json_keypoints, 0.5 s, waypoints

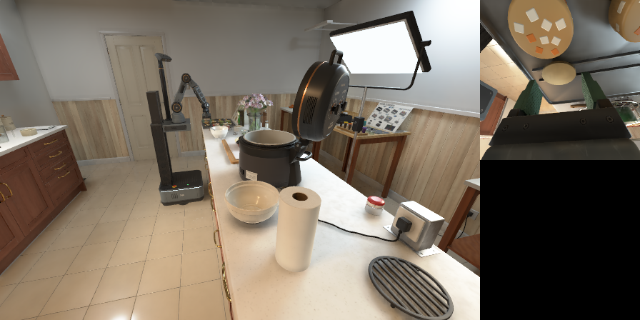R 366 -49 39, -1 -26 -97, 100 -3 0, 69. Base. Camera 204 -2320 545, 21 89 -40, 97 -24 -1
{"arm": {"points": [366.7, -17.4, 154.7, 321.2, -47.3, 38.8, 410.5, -49.8, 38.8]}, "base": [0.0, 0.0, 0.000]}

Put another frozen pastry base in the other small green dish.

{"arm": {"points": [367.5, -7.6, 134.8, 322.8, -47.4, 21.5, 412.0, -50.7, 22.7]}, "base": [0.1, 0.0, 0.000]}
